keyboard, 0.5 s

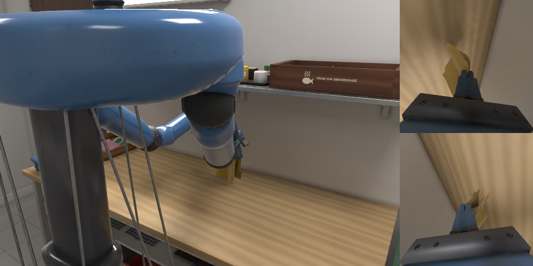R 164 538 1352, 30 87 38, -63 49 -61, 2. L 91 541 1430, 50 85 16, 64 -49 59, 4. Base. Camera 724, -1 30 95, 100 2 0

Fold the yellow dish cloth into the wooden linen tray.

R> d3 w20 i1 e5 l2 x2 L> d11 w25 i2 e5 l2 z2
